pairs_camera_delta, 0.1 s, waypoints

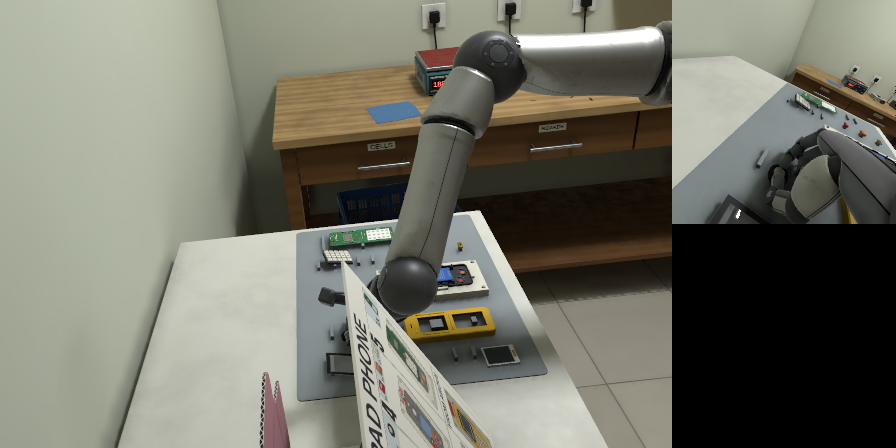R 19 162 906, -34 81 49, 5 -50 86, 3, tips 15 27 90, 16 49 91, 5 36 60, -9 34 53. Base. Camera 1418, -9 -86 -50

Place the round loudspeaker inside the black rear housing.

position x=-2 y=-13 z=-8 rotation rx=+0.1 ry=+0.5 rz=+0.3 grip=-3 thumb thumb_x=+0 thumb_y=+2 thumb_z=+0 index index_x=+0 index_y=-2 index_z=+0 middle middle_x=+0 middle_y=+0 middle_z=-3 ring ring_x=+0 ring_y=+1 ring_z=-3 | base forward=+0 left=+0 turn_left=+0.0
